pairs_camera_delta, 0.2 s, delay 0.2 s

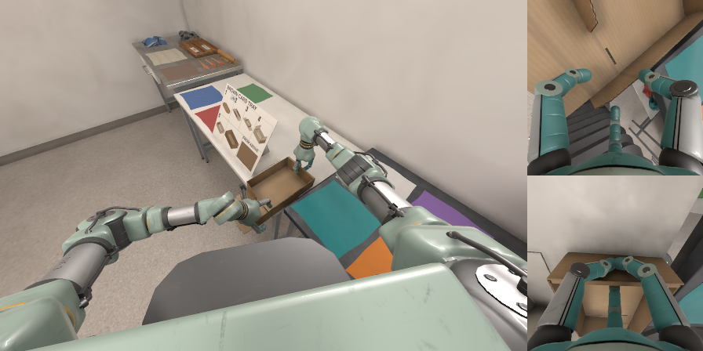R 179 -31 858, -2 65 76, 22 74 -63, 2, tips 0 -6 145, 4 3 146, -15 7 146. L -9 153 689, 42 27 87, 67 -73 -10, 76, tips 0 46 147, 40 -23 147, -39 -23 146. Base. Head -10 52. Camera 1500, 0 -61 -79

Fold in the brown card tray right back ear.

R: position x=+0 y=+8 z=+8 rotation rx=-0.2 ry=+0.1 rz=-0.1 grip=+30 thumb thumb_x=+0 thumb_y=+24 thumb_z=-18 index index_x=-30 index_y=-18 index_z=-30 middle middle_x=+34 middle_y=-18 middle_z=-27 | L: position x=+0 y=+0 z=+1 rotation rx=-0.1 ry=+0.0 rz=+0.0 grip=-1 thumb thumb_x=+0 thumb_y=+0 thumb_z=+0 index index_x=+0 index_y=+0 index_z=+0 middle middle_x=+0 middle_y=+0 middle_z=+0 | base forward=+0 left=+0 turn_left=+0.0
